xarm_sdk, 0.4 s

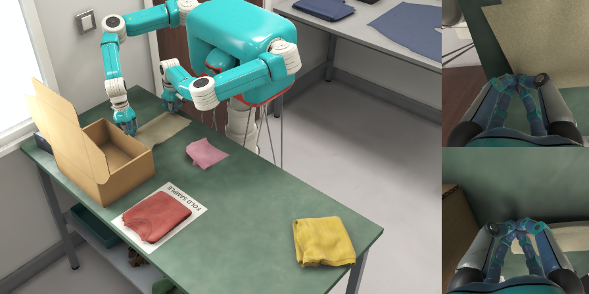R 497 -121 25, -1 17 -99, -74 67 12, 0, tips 0 -8 124, 9 0 123, 0 6 123, -5 0 121. L 276 -132 27, 1 -7 -100, 72 69 -4, 0, tips 0 9 122, 4 0 123, 0 -4 126, -6 0 123. Base. Camera 1237 1293 1257, -50 -58 -64, -74 67 -3
right.set_servo_cartesian([497.4, -121.2, 25.2, 172.8, 6.7, -133.0])
right.set_gripper_position(1)
right.move_thumb(0.0, -7.8, 123.8)
right.move_index(8.9, 0.0, 123.1)
right.move_middle(0.0, 5.8, 123.1)
right.move_ring(-5.2, 0.0, 121.0)
left.set_servo_cartesian([275.7, -132.4, 27.1, -177.6, 3.2, 134.0])
left.set_gripper_position(0)
left.move_thumb(0.0, 8.7, 122.1)
left.move_index(3.9, 0.0, 123.4)
left.move_middle(0.0, -4.5, 125.5)
left.move_ring(-6.5, 0.0, 122.6)
base.move(0.0, 0.0, 0.0)

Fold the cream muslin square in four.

right.set_servo_cartesian([497.3, -121.1, 25.1, 172.8, 6.7, -133.0])
right.set_gripper_position(227)
right.move_thumb(0.0, -24.1, 122.7)
right.move_index(24.6, 0.0, 123.5)
right.move_middle(0.0, 25.0, 122.9)
right.move_ring(-25.8, 0.0, 123.4)
left.set_gripper_position(201)
left.move_thumb(0.0, 23.6, 123.2)
left.move_index(25.2, 0.0, 122.3)
left.move_middle(0.0, -20.5, 123.5)
left.move_ring(-25.0, 0.0, 122.3)
